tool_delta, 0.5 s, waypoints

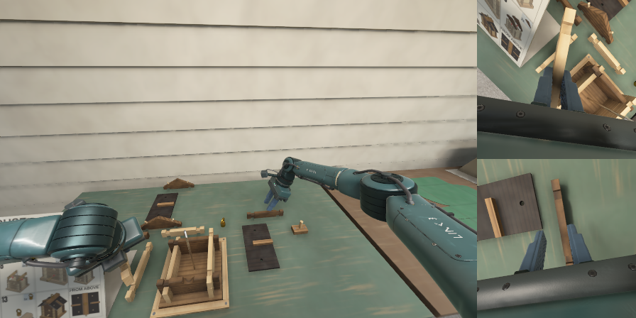R 131 518 507, -37 93 -6, -14 1 99, 32. L -285 380 223, -34 87 37, 74 0 67, 13. Base. Head -7 30. Camera 603, 0 49 87, 100 0 0

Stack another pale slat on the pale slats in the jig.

R494503503498500503500 L446583565467499557487 B500500500
